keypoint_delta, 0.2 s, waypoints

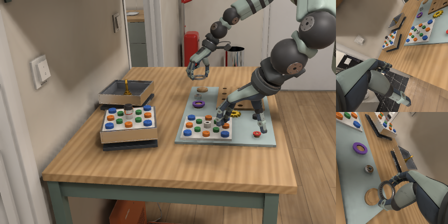R 103 488 1461, 1 100 0, -94 0 -33, 49, tips 13 9 105, 20 71 106, 5 70 106, -8 34 50. L 154 380 770, -1 100 0, 81 1 -59, 81, tips 13 10 103, 18 -89 104, 3 -89 105, -11 -90 102. Base. Camera 563, -2 40 91, 100 5 0

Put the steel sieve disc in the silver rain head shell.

R482457502486500497516500501t500513499i499494500m500492499r500501498 L500500500500500500500500500 B500500500
